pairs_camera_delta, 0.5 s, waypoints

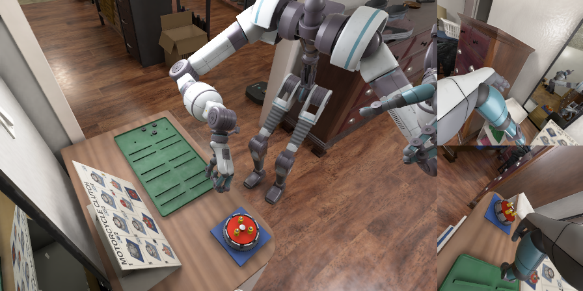R -24 145 951, -45 73 52, 41 69 -60, 36, tips 22 16 149, 24 91 137, 9 54 93. L 363 -34 524, -85 48 24, -17 -66 73, 119, tips 21 13 152, 30 -130 154, 6 -130 154. Base. Camera 899, 5 -68 -73

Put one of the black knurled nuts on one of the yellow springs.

R: position x=-82 y=-68 z=+69 rotation rx=+2.3 ry=+0.7 rz=-5.3 grip=-16 thumb thumb_x=+2 thumb_y=+11 thumb_z=-13 index index_x=+1 index_y=-7 index_z=-2 middle middle_x=+0 middle_y=+0 middle_z=+0 | L: position x=+0 y=+0 z=+0 rotation rx=+0.0 ry=+0.0 rz=-0.1
